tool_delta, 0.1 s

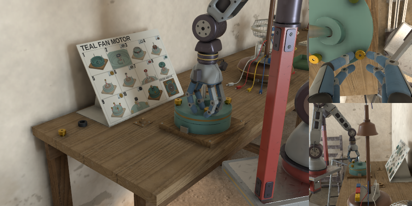R 151 421 984, -1 100 0, 69 1 -72, 28, tips 18 -22 146, 18 22 147, -18 22 146, -18 -22 146. Base. Camera 530, 0 38 93, 100 0 0

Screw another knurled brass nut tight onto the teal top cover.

R500500500500500500498t500501500i500498500m500500500r500500500
